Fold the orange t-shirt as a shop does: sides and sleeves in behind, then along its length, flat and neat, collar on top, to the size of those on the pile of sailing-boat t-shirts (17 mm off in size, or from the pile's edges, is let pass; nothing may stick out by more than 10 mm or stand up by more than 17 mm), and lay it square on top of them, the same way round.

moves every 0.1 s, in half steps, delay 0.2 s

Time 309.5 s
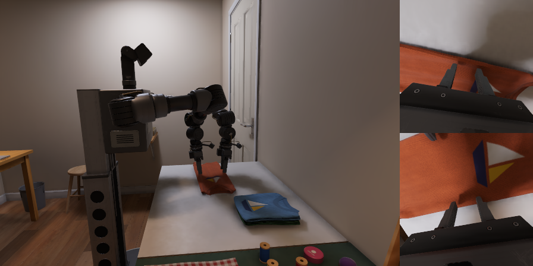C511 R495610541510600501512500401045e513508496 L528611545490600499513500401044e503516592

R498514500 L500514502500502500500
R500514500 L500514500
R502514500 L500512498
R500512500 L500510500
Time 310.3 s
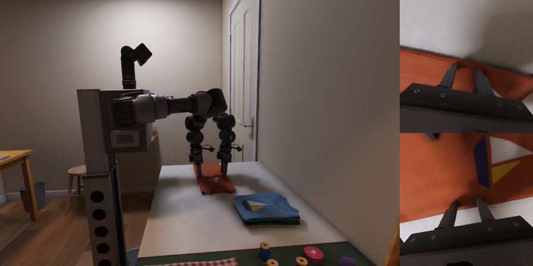C511 R494615541510600501512500401045e513512497 L528615546490600499512500401044e503519591

R500502500
R500504500 L500502500
R500504500 L498506500
R500504500 L498506500
R502504500 L498506500
R502506500 L500506500
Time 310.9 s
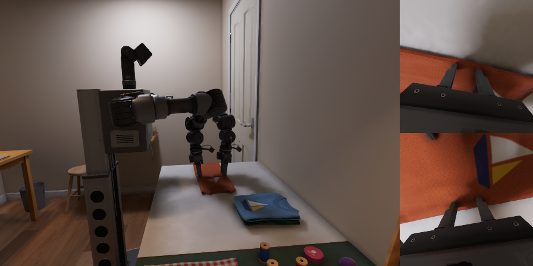C511 R494616541510600501512500401045e513513497 L528616546490600499512500401044e503519591

L500506500
R500504500 L500506500
R500504500
hold
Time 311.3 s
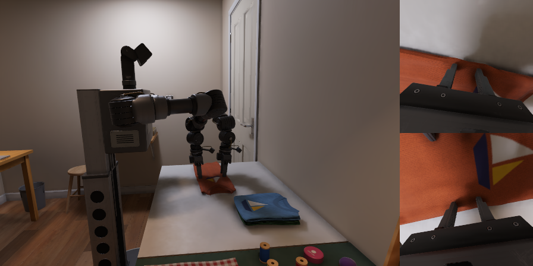C511 R495616541510600501512500401045e513514497 L528617546490600499512500401044e503520591

L500506500
R500504500498500500500
L498504500500500500503
L500504502500500500503
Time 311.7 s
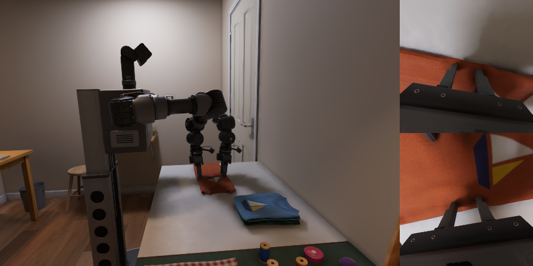C511 R495617541510600501512500401045e513514497 L528617546490600499512500401044e503520591

L500506502500500502503
hold
L500504500500500500497
hold
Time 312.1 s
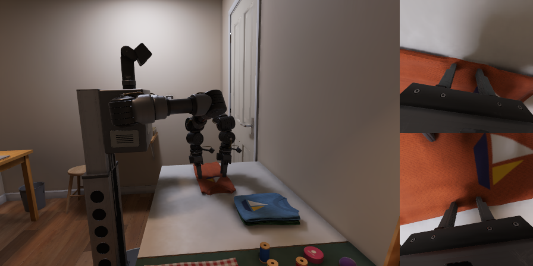C511 R495617541510599500512499401045e513514497 L527617546490599499512500401046e503520591

hold
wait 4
L500506502500500502503
hold
R500506500
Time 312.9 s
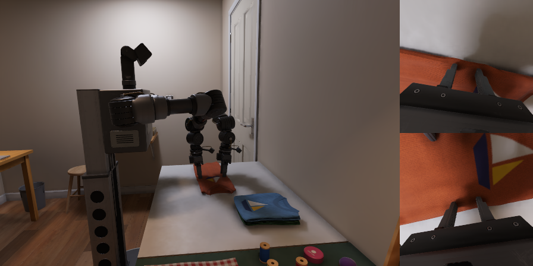C511 R495617541510599500512499401045e513514497 L527617546490600499512500401043e503520591

R500506500500500500490 L500506500502500500490
R500504500500500500490 L500506500502500500490
R500504500500500500490 L500504500500500500490
L500506502
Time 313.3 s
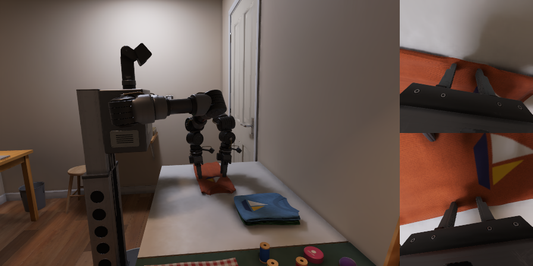C511 R495617541510599501512499401042e513514497 L527617545490599499512501401038e503520591

R502506500500500500503 L500506502500500500503
hold
R502504498500500500493 L500506502500500500494
hold
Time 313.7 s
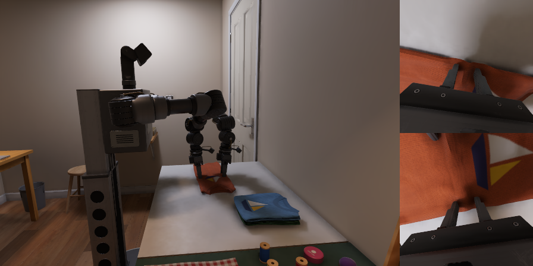C511 R495617541510599501512500401038e513514497 L527617546490600499512500401038e503520591

R502504500500500500492
R500506500 L500506500502500502493
R500506500500500500503
hold
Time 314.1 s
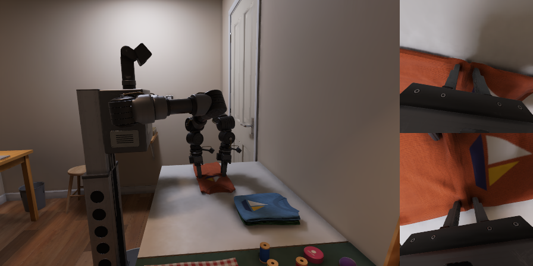C511 R495617541510599501512500401030e513514497 L527617546490600499512500401031e503520591

R500504500500500500496 L500506502500500500495
hold
R502506500
hold
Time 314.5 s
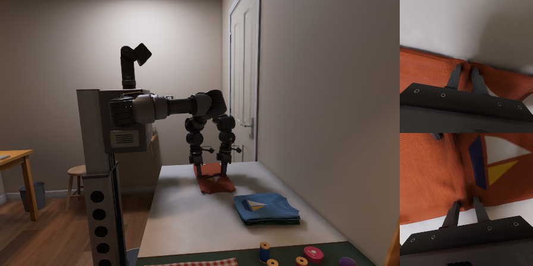C511 R495617541511599501512500401027e513514497 L527617546490600499512501401026e503520591

R500504500500500502493 L500506500500500500494
hold
R502506500
L500506502
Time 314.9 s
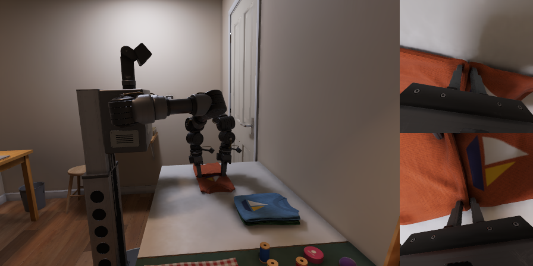C511 R495617541510600501512500401020e513514497 L527617545490600499512500401021e503520591

R502506500500500500494 L500506502500500502494
hold
R500504500500500500495 L500506502500500500494
hold
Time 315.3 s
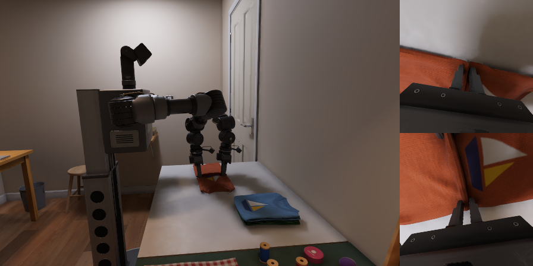C511 R495617541510600501512500401015e513514497 L527617545490599499512500401015e503520591

R502506500500500500496 L500508502502500500497
L500506502
hold
hold
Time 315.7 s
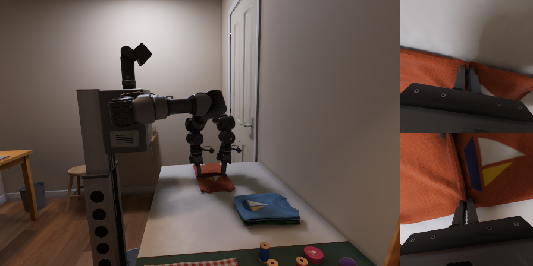C511 R495617541510599501513500401006e513514497 L527617545490600500512501401008e503520591

hold
R500504500500500500490
hold
R502506500
hold
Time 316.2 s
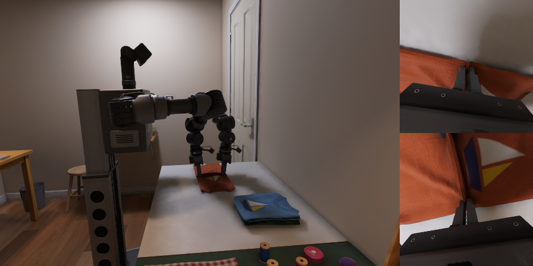C511 R495617541510599501512500401004e513514497 L527617545490600500512501401008e503520591

hold
hold
hold
hold
hold
R500504500
hold
R502506500
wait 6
R500504500
hold
R502506500
hold
hold
hold
hold
L500508502
hold
R500504500 L500506502
hold
R502506500
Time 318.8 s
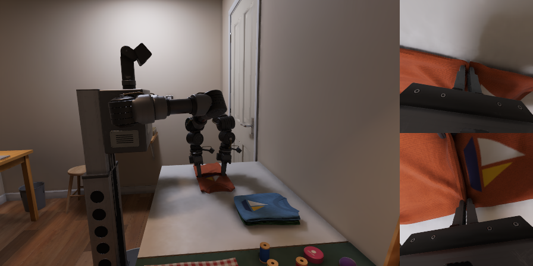C511 R495617541510599501512500401004e513514497 L527617546490600500512501401008e503520591

hold
hold
hold
hold
hold
hold
hold
R500504500
hold
R502506500
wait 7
R500504500
hold
R502506500
hold
hold
hold
hold
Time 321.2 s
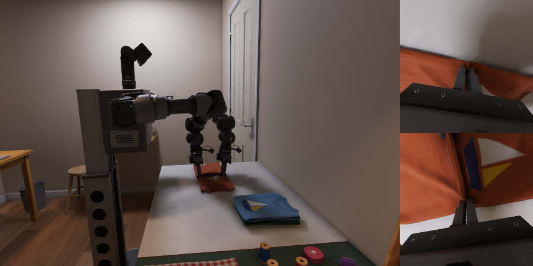C511 R495617541510599501513500401004e513514497 L527617545490600500512501401008e503520591

L500508500
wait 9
R500504500 L500506502
R500500500 L500502502
R502494500 L500496502
R502484500 L500486500
R500476500 L500478500
R498472500 L500472500
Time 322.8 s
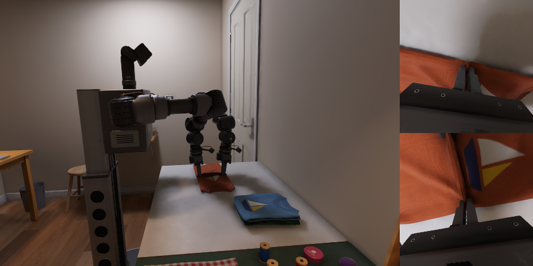C511 R495616541510600501512500401004e513513496 L527616546490600500512501401007e503519591

R498472500 L500470500498498500500
R500470500 L500470500
R500470500498500500500 L498472502500500502500
R500472500 L500470500
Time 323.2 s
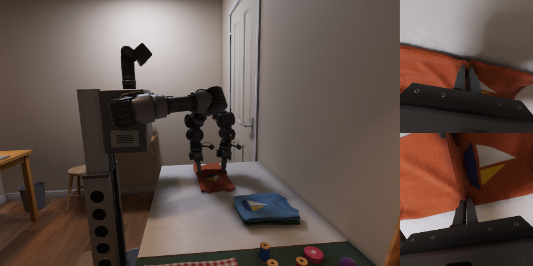C511 R495610541510599501512500401004e513508496 L528610546490600499513500401007e503516593

R500472500 L500470498
R500472500 L500472500
R500472500 L500474500e498470500
R500478500 L500478500e498470502
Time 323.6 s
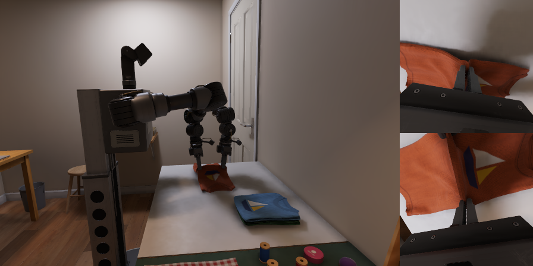C511 R495604541510599500513499401004e513504495 L527604546490599499512500401007e503512593

R498486500 L498484500e498478500
R500492500 Le498486498
hold
R500500500 L500500500
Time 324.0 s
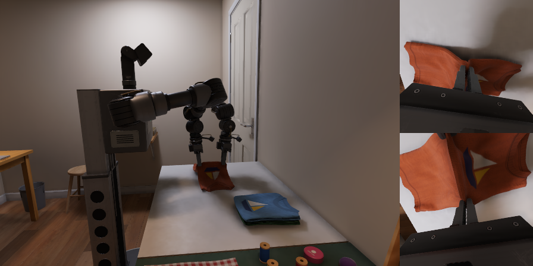C511 R495600541510599500512499401004e512501495 L527600546490599499513500401007e503507593

hold
hold
R498496500 L500494500
R498492500502500500500 L502488500500500498500
R498484500 L502482500
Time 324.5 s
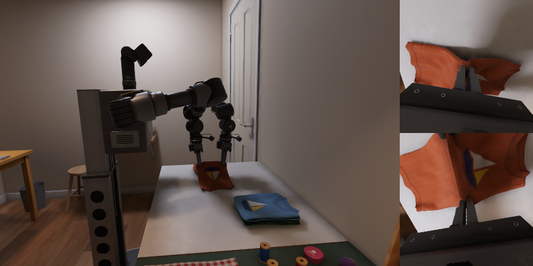C511 R495600541510599500512499401004e512501495 L527600546489599499513500401007e503506593

R498480500 L500478500
R500474500 L500474500
R500470500 L500470500
R500466500 L500466500
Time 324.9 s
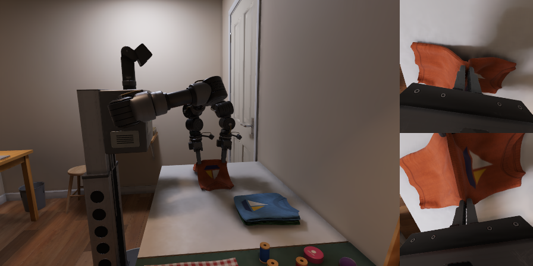C511 R494596541510599501512500401004e512498493 L528596546490600499513500401007e502503593

R500462500 L500462498e494466499
R500456500 L500456500e490452497
R498452500 L500452500e490454497
R498450498 L500448500e490462501
